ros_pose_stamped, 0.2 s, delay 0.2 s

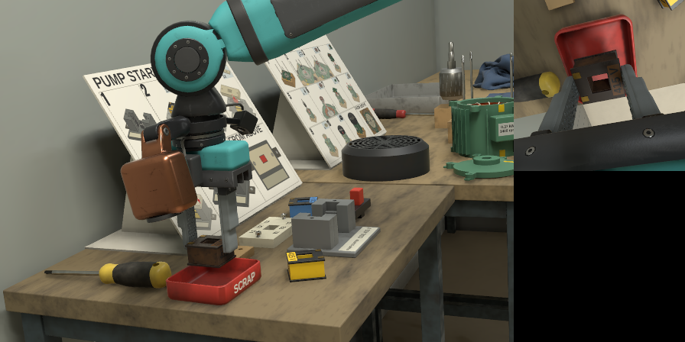R 816 181 824, 0 0 -100, -97 25 0, 46. Camera 544 1021 1090, 23 -95 -21, -97 -22 -9
pose: {position: {x: 0.8156, y: 0.1812, z: 0.8240}, orientation: {x: 0.611, y: -0.791, z: 0.002, w: 0.002}}
gripper: {position: 0.0457}

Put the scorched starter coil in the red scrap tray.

pose: {position: {x: 0.8151, y: 0.1800, z: 0.7942}, orientation: {x: 0.611, y: -0.791, z: 0.002, w: 0.002}}
gripper: {position: 0.0364}
